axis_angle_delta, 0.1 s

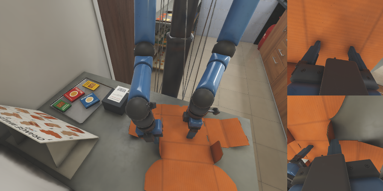R 542 -150 66, 1 31 -95, -4 -95 -31, 0. L 448 15 15, 0 0 -100, -100 5 0, 80. Base. Camera 791 -179 610, -68 -6 -73, -6 100 -2

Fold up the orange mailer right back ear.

right position: 0.3 3.0 -0.2; rotation: -0.99 0.14 0.00 1.8
left position: -0.1 0.1 -0.9; rotation: -0.44 0.89 -0.13 0.2; gripper: 8.0
base: 0.0 0.0 0.0
